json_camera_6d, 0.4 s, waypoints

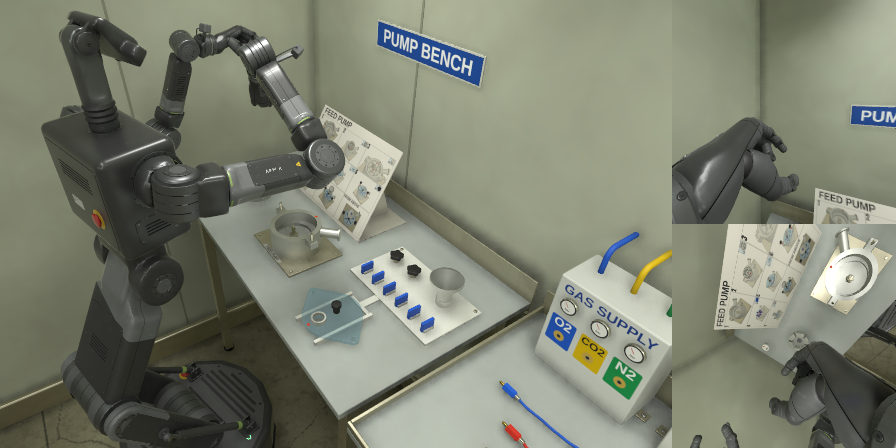R -200 -387 1366, -27 -37 89, 24 87 43, 23, tips 15 21 124, 15 74 125, 7 44 74, -10 40 66, -21 39 60. L -238 -530 1474, 82 38 42, -25 91 -33, 23, tips 15 -20 124, 15 -72 125, 6 -44 74, -10 -40 66, -21 -39 60. Base. Camera 910, 0 -81 -59
{"right": {"position": [-0.200, -0.387, 1.366], "rotation": [0.933, -0.331, 0.144, 0.241, 0.869, 0.432], "gripper": 0.023, "thumb": [0.015, 0.021, 0.124], "index": [0.015, 0.074, 0.125], "middle": [0.007, 0.044, 0.074], "ring": [-0.010, 0.040, 0.066], "little": [-0.021, 0.039, 0.060]}, "left": {"position": [-0.238, -0.530, 1.474], "rotation": [0.510, -0.164, -0.844, -0.255, 0.909, -0.330], "gripper": 0.023, "thumb": [0.015, -0.020, 0.124], "index": [0.015, -0.072, 0.125], "middle": [0.006, -0.044, 0.074], "ring": [-0.010, -0.040, 0.066], "little": [-0.021, -0.039, 0.060]}, "base": [0.000, 0.000, 0.000]}

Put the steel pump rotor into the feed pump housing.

{"right": {"position": [-0.233, -0.332, 1.418], "rotation": [0.958, 0.074, 0.278, -0.129, 0.974, 0.185], "gripper": 0.023, "thumb": [0.015, 0.021, 0.124], "index": [0.015, 0.074, 0.125], "middle": [0.006, 0.044, 0.075], "ring": [-0.010, 0.039, 0.066], "little": [-0.021, 0.039, 0.060]}, "left": {"position": [-0.226, -0.479, 1.509], "rotation": [0.524, 0.098, -0.846, -0.530, 0.815, -0.234], "gripper": 0.023, "thumb": [0.015, -0.020, 0.124], "index": [0.014, -0.073, 0.125], "middle": [0.006, -0.043, 0.074], "ring": [-0.010, -0.040, 0.067], "little": [-0.021, -0.039, 0.060]}, "base": [0.000, 0.000, 0.000]}
